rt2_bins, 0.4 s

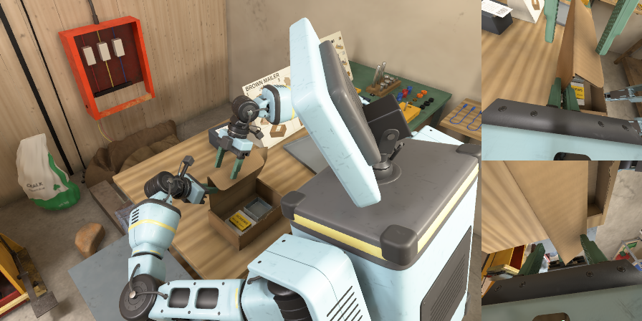R 512 15 1067, -1 44 -90, -100 3 3, 70. L 519 68 1009, -5 -82 -57, -100 4 3, 6. Base. Camera -104 518 1760, 57 -52 -64, -69 -73 -1

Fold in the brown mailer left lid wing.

0 130 128 120 127 128 128 93 128 128 128 128 128 128 255 128 128 128
